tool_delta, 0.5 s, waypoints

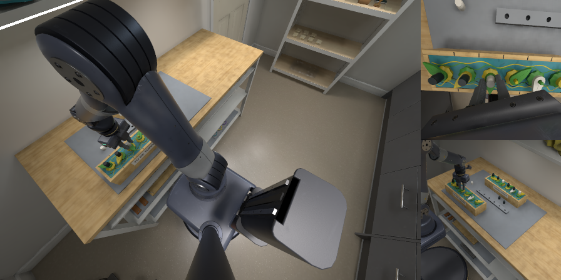R -366 559 278, 0 100 0, 26 0 97, 23. Base. Camera 674, 0 88 47, 100 0 0

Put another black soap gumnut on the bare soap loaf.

R500500490500500500506 B500500500
